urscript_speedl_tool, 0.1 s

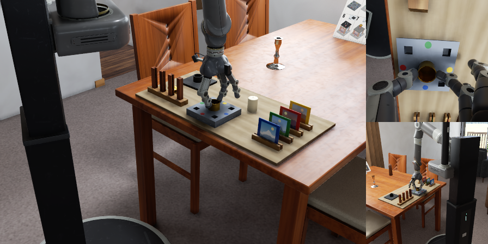R 110 688 1401, 1 100 1, 71 -2 70, 37, tips 0 -31 176, 30 95 176, 0 29 177, -30 95 176. Base. Camera 765, 0 49 87, 100 1 0

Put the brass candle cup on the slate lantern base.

speedl(in_tool([0.001, -0.001, 0.029, 0.00, 0.00, 0.00]), a=5)
rq_move(218)
set_thumb([0.000, -0.033, 0.010])
set_index([0.000, 0.000, 0.000])
set_middle([0.000, 0.040, 0.020])
set_ring([0.000, 0.000, 0.000])
set_base([0.000, 0.000, 0.00])
